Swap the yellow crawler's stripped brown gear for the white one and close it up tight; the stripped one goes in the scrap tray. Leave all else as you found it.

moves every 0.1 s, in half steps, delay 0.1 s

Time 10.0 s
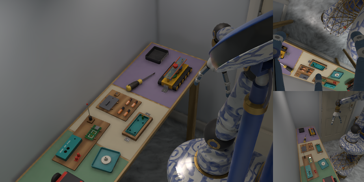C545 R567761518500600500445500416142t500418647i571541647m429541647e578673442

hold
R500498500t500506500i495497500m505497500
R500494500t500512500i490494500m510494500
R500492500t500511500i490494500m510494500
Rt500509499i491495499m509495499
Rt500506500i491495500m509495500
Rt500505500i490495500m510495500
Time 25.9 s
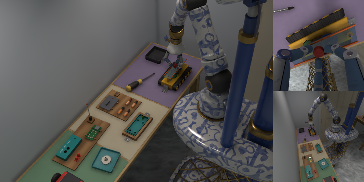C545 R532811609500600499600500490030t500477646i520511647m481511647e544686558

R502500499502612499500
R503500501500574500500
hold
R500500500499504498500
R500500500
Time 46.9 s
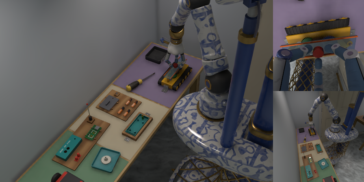C545 R532811609500600500598500521031t500476647i521512647m480512647e547686559

R502502499501612497500
R502500499501572497500
R499500498500528500500
hold
R501500502500500500500
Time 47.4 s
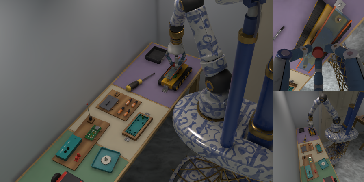C545 R532811609500600500585500448031t500476647i521512647m480512647e542687557

hold
hold
R500498500500498500500t500504500i497498500m503498500
R499498498500494500500t500506500i495497500m505497500
R500500500500490500500t500506500m505497500
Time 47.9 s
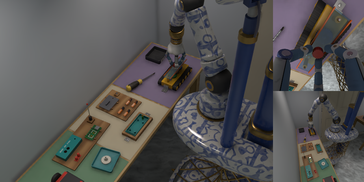C545 R532811609500600500585500448028t500478647i519511647m481511647e542687557

R500500500500484500500t500501500i495497500m505497500
R500500500500470500500i495497499m501499499
R502500499500448500500t500506497i494497497m507497496
R500500500501418502500t500512495i490494494m512494494
R499500498499394503500i491493494
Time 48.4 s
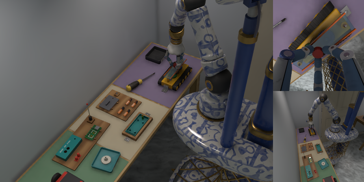C545 R532811609500600500597500476021t500480647i515510647m484508647e543687558

R499498498498382501500t500512495i490492494m513493494
R500498500500378500500t500512495i487490493m514492493
R500498500501376502500t500514494i486490492m515491492e538498515
R502498499499380503500t500513494
R502498499498380501500
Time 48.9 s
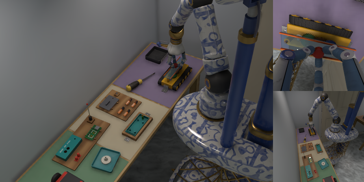C545 R532811609500600500568500573020t500482647i515510647m485509647e551686561

R499498498500380500500
R499498498501380502500
R499498498499378503500
R500498500498380501500
R499498498500378500500i486489491e540508514
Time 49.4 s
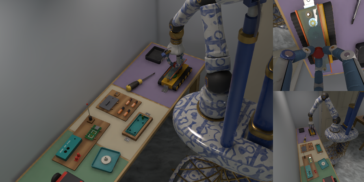C545 R532811609500600500467500594020t500482647i515510646m485509647e559687564

R499498498501378502500
R501498497499378503500
R499498498498380501500
R500498500500380500500
R502498499501380502500
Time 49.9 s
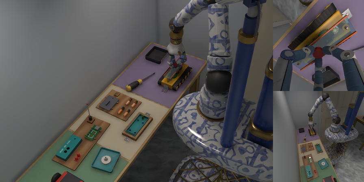C545 R532811609500600500401500515020t500482647i515509646m485509647e569689567

R500498500501378502500
R500498500500378500500i487489492m515490491
R500498500500378500500e543522519
R500498500500378500500
R500498500501380502500
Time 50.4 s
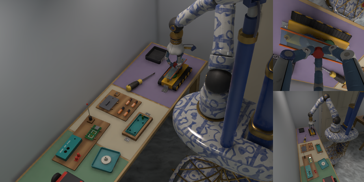C545 R532811609500600500442500419020t500482647i515509646m485509646e578693571

R500498500501380502500
R500496500500388500500
R500498500500428500500
R500498500500472500500
Rt500511495i489490493m512491493
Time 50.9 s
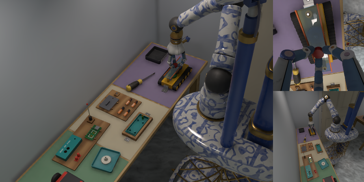C545 R532811609500600500523500403020t500482647i515509646m485509646e587699575

Rt500509496i491492495m509492495
R500500500500502500500t500507497i493494496m507494496
R500500500500506500500t500503499i497498499m503498499
R500500500500514500500t500500499i500501500m500501500e503502501
R500500500500532500500t500499500i501501500m499501500
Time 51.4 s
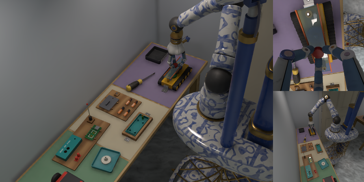C545 R532811609500600500521500402021t500480647i516509647m485509647e587699575

R500500500500552500500t500499500i501501500m499501500
R500498500500574500500t500498500i502501500m498501500
R500498500500592500500t500496500i503501500m497501500
R500498500500600500500t500497500
R500498500499600498500t500499500
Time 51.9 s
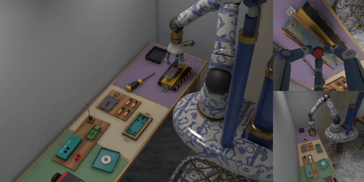C545 R532811609500600500461500408028t500477647i519511647m482511647e583695573

R500498500499602498500i501501500
R500500500500602500500m499500500
R500500500500602500500e475488490
R500502500500600500500
R500500500499602498500
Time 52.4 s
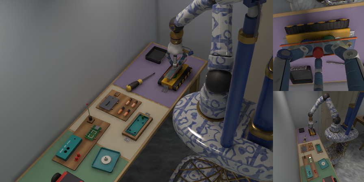C545 R532811609500600500403500474031t500476647i520512647m480511647e574691569

R500500500499596498500
R500500500500562500500
hold
hold
hold
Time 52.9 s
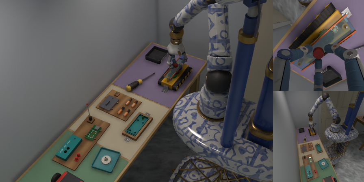C545 R532811609500600500404500529031t500476647i520512647m480511647e568689567

R500500500500498500500t500506500i495497500m505497500
R500500500500496500500
R500500500500490500500t500506500i495497500m505497500
R500498500500484500500t500501499m501499499
R500500500500468500500t500505497i493496496m507496496
R500500500500450500500t500510495i488493493m513493493
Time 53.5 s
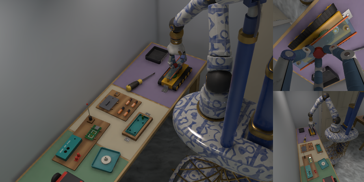C545 R532811609500600500402500522023t500481647i517510648m483509648e569689567

R500500500500426500500t500513494i484491491m517491491
R500498500500408500500
R500498500500400500500e538516515
R500498500501400502500
R500498500499400503500
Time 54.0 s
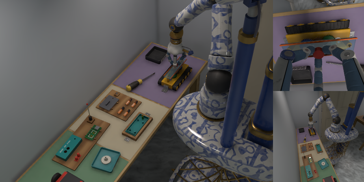C545 R532811609501600500410501456020t500482646i516509646m484509646e575691570

R499498498500398500500
R500498500500400500500
R500498500501400502500
R500498500501398502500
R500498500501406502500
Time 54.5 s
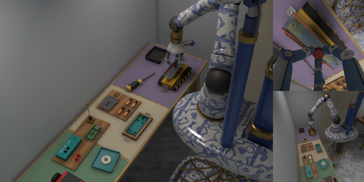C545 R532810609500600500479500402020t500482646i516509646m484509646e584696573

R500498500500440500500
hold
hold
hold
R500490500500500500500
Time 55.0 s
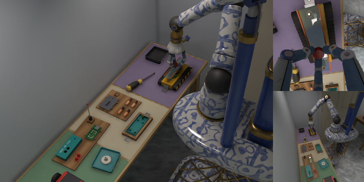C545 R532810609500600500524500403020t500482646i516509646m484509646e587699575

R498480501
R486472507500506500500
R469472515500516500500e487500504
R444482527500530500500
R421492538500544500500
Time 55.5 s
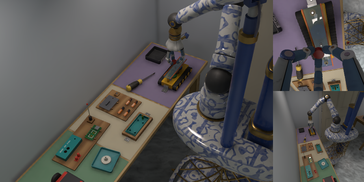C545 R530805611500600500519500402020t500482646i516509646m484509646e586697574

R397498550500562500500
R388502554500574500500
R392508552500578500500
R405518546502574499500
R423546538502570499500e422556527
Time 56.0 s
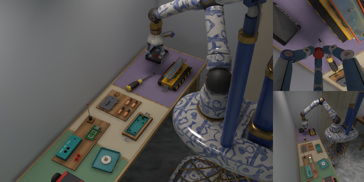C545 R505805623500600499465499406020t500482646i516509646m484509646e565705583

R442572528502564499500
R467588518503554501500
R483586511503542501500
R495570504501526502500
R498552501501514502500
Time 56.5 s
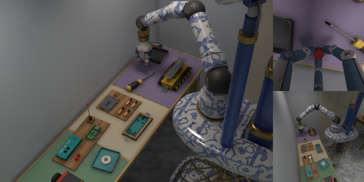C545 R491822629500600500423500437020t500482646i516509646m484509646e549719589

R500534500
R502524499502502499500
R500512500
R500504500500500500500
hold
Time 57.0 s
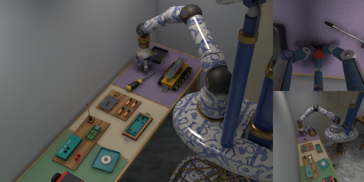C545 R491831630500600500419500442020t500482646i516509646m484509646e547724590

hold
Rt500506497i492496496m508496496
R500500500500498500500t500499500i499500500m501500500
R500500500500496500500i501500500m499500500
Rt500499500i501501500m499501500
Rt500498500i502501500m498501500
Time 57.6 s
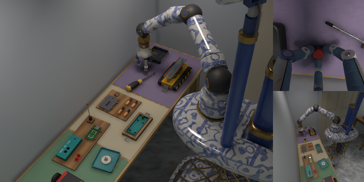C545 R491831630500600500420500441023t500481646i517510647m483509647e547724590

R500500500500502500500t500497500i502501500m498501500
R500490500t500491500i507504500m493504500
R500476500t500487500i511507500m489507500
R500456500500502500500t500483500i515509500m485509500
R502438499500508500500t500483500i516509500m484509500
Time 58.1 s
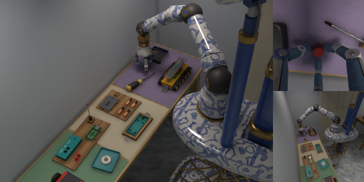C545 R491828630500600500419500441044t500469646i526515647m474514647e547723590

R509420496500524500500
R518408491500542500500m494504500e523440473
R536418483499554498500
R556440473497560499500i501501500
R579466462497570499500
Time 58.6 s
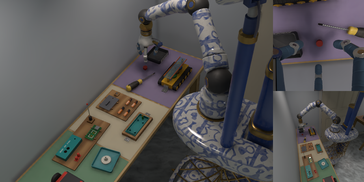C545 R496808627500600501405500470073t500455646i539522647m462522647e552709584

R597486453500578500500
R608498448499582498500
R609502445497580499500
R594512452497566499500
R574524464497548499500
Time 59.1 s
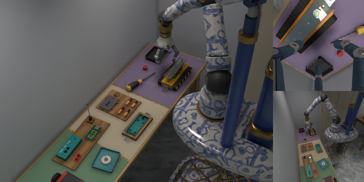C545 R522805614500600501407499537074t500455646i539522647m461522647e563691570

R541536480499528498500
R518542491499514498500
R505538497
R502530499
R500514500500500500500e503508512
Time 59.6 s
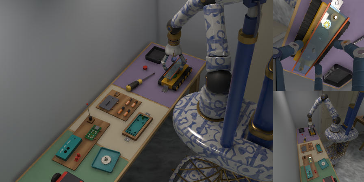C545 R530815611500600500416500554074t500455646i539522647m461522647e564690569

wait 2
R500500500
Rt500503500i498499500m503498500
Rt500508500i493496500m504497500
Rt500510500i491495500m505497500
Rt500505500i495497500m505497500
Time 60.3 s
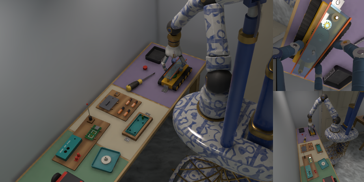C545 R530816610500600500416500554069t500458647i537521647m463521647e564692570

Rt500499500i496498500m505497500
Rt500503499i497498499m503498499
Rt500508498i491495497m507496497
Rt500513497i487492496m512493496
R500498500t500513497i488492496m511493496
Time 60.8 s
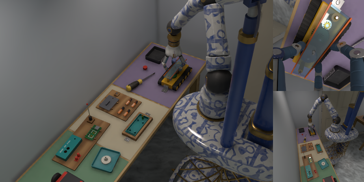C545 R530816610500600500416500554057t500461647i530518646m470518646e564692570

R500490500t500515497i491491497
R500478500i494492497m506493498
R498468501t500514497i495491498m504493499
R498462496m503492499
R493466481
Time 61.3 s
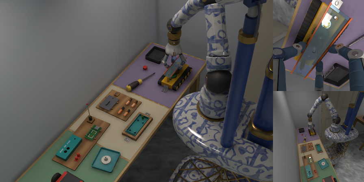C545 R530812610500600500416500554049t500462647i524517645m475517645e565690568

R487472460i496490497m503491498
R476484432505500497500t500512497i498490498m502492499
R466494407510500493500i499491498m501493499
R458498387513500489500t500512497i500491499m500493499
R458500382514500489500
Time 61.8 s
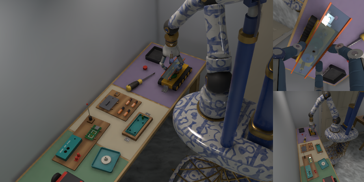C545 R525806597502600504416500554050t500462647i525517645m474517645e561682557

R463502391515500490500t500513496i498491498m501492498
R469510408512500492500i497490497m502491498
R476534432510500493500t500514496e449508491
R483560451508500494500i497490498m502491498e434526514
R490574469t500515496e425538525
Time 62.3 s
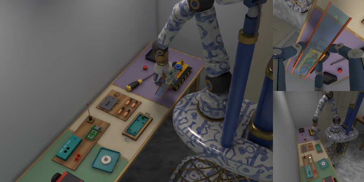C545 R516809572510598517416500554050t500461647i525516645m474516645e547678543

R495574485i498490498m501491498e427542524
R499560494500502500500e441536520
R499544498e455530513
R500530500e470522506
R502522499e477516502
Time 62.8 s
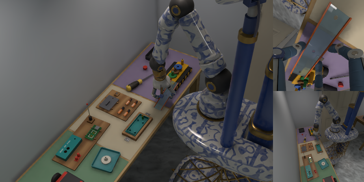C545 R514826568512598518416500554050t500461647i525516645m474516645e530687549

R500512500
hold
R500500500
hold
Rt500512497i499492499m502495499
R500500500500498500500t500504499i500497500m500498500
Rt500499500i501500500m499500500
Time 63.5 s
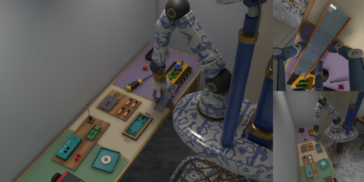C545 R514829568512598519416500554050t500461647i525516645m474516645e527690549

R500500500500496500500t500499500i501500500m499500500
Rt500499500i502501500m498501500
Rt500498500i503501500m497501500
R501496502500502500500t500496500i507503500m493503500
R500486500t500496500i510504501m493504501
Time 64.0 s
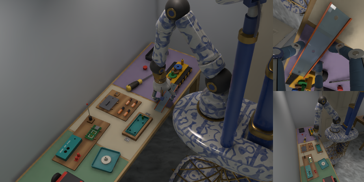C545 R514829568512598519415500552055t500458647i526518645m473517645e527689549

R500478500t500499500i508503501m494503501
R500474500t500502500m496502501
R500474500500502500500t500503500i502500500
R500484500
Rm499500500
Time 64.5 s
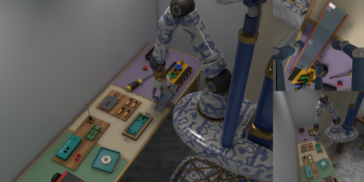C545 R514824568512598519416500553068t500457647i536521646m465521646e532686548

hold
hold
R500488500t500503500i498499500m502499500
R501476502t500509500i493496500m507496500
R503456505499502503500t500512500i490494500m510494500
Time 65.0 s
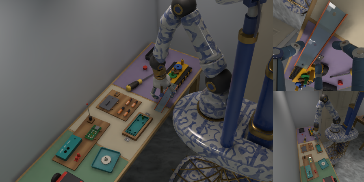C545 R514822568512598519416500554067t500458647i536521646m464521646e534685548

R505440511497502504500t500513500i490494500m510494500
R510434524495504504500t500513500i490494500m510494500
R518440542494506505500t500513500i490494500m510494500
R528462567491506504500t500506500i490494500m510494500
R538484584489506505500t500506500i496498500m504498500
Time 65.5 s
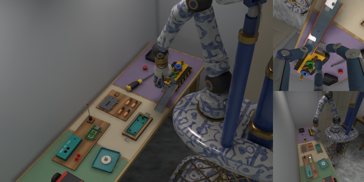C545 R516808573509598516417499556032t500478647i522513647m478512647e549678543

R544496601488508508500i496497500m504498500
R550500611487510511500t500504499i497498499m503498499
R551500613489508510500t500507497i492495496m508495496e555530567
R549500610490508507500t500501499i499500499m501499499e552534566
R543500593494506505500t500498501i500500501m499501501
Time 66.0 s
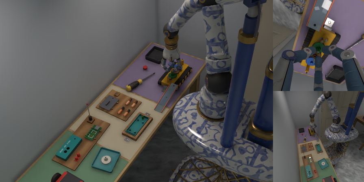C545 R528806598503600504422500562015t500486646i514508645m486508645e561682556

R533502573497504504500
R522506549498502501500
R513508527
R505506511
hold
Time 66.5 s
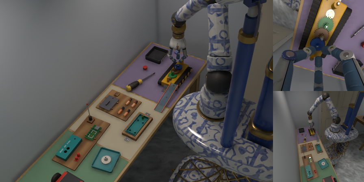C545 R536807615500600499424501565017t500484647i514508646m486508646e568688567

hold
hold
R501508502
R501520502
R501534502
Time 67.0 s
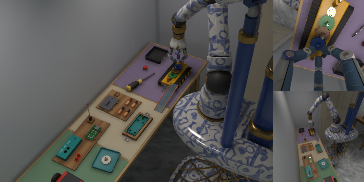C545 R536809616500600500424500565017t500484647i514508646m486508646e568689567

R503542501
R501538502
R500528500
R500514500
hold
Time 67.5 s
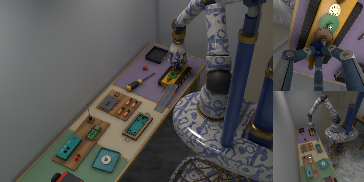C545 R536817616501600500424501565017t500484647i514508646m486508646e566693572

hold
R500500500t500505500i496498500m504498500
hold
Rt500505500i496498500m504498500
Rt500500499i496498500m504497500
Rt500499499i499500500m504497500
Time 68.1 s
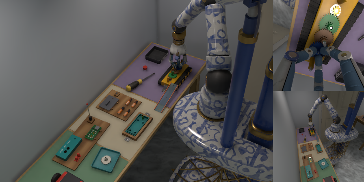C545 R536817616501600500424500565009t500488647i511506647m489507646e566693572

Rm504497500
Rt500503499i496498498m502499498
Rt500508497i491495495m506497496
Rt500511495i487492492m510495493
Rt500508496i490493494m508496495
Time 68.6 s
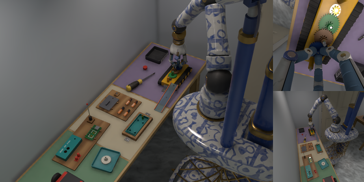C545 R536818616500600500424500565007t500487646i510506647m491505646e566693572

R500494500i491493495
R500484500t500507497m507495496
R500472500
R500464500
R500458500
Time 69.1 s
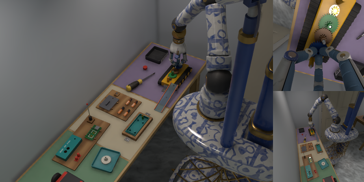C545 R536815616500600500424500565005t500488646i509505646m492505646e567692571

R496458497
R484464486
R466476466
R443486443
R423494424e467484474
